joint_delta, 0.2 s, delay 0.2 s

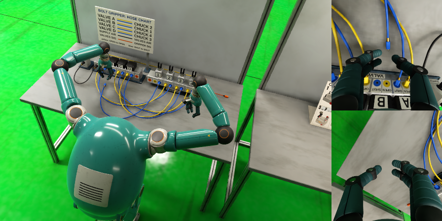R joints 134 107 -70 119 121 -109 3, 376 -345 161, -1 1 -100, 71 70 0, 22, tips 0 -20 146, 12 20 147, -12 19 147. L joints 137 77 -95 85 108 -92 -47, 576 302 77, 0 4 -100, -12 99 4, 22, tips 0 20 146, 12 -19 147, -12 -19 147. Torso joints 322. Base. Camera -711 -412 1293, 67 14 -73, 29 -95 8

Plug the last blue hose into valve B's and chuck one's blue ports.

R500500500499500500499499t500500500i500501500m500500500 L476419461418426475522499t500500500i500500500m500500500 B500500500
